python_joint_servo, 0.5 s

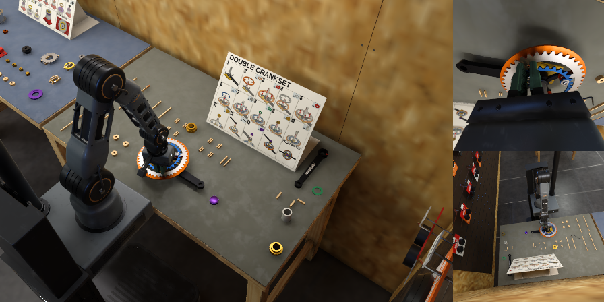R joints 3 18 145 -1 16 157, 321 -15 73, 0 -1 -100, -36 93 -1, 9. Torso joints 584. Base. Camera -278 -723 1273, 51 36 -78, 58 -82 0
arm.servo_j([0.055, 0.321, 2.536, -0.020, 0.285, 2.735])
arm.gripper.move(0.009)
torso.move(0.584)
base.move(0.000, 0.000, 0.000)

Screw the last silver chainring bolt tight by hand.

arm.servo_j([0.045, 0.321, 2.538, -0.007, 0.280, 2.945])
arm.gripper.move(0.019)
